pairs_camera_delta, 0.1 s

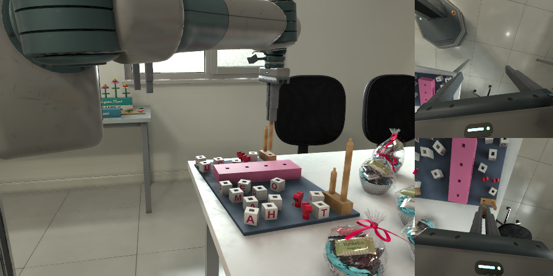R 220 -71 1024, 1 97 26, -27 -25 93, 9. L -245 -190 1141, 0 97 25, -51 -22 83, 128. Base. Camera 1151, 0 -97 -26

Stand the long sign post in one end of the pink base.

R: position x=-31 y=-4 z=-31 rotation rx=-0.5 ry=+0.9 rz=+0.6 grip=-9 | L: position x=+0 y=+0 z=+0 rotation rx=+0.1 ry=+0.0 rz=+0.0 | base forward=+0 left=+0 turn_left=+0.0
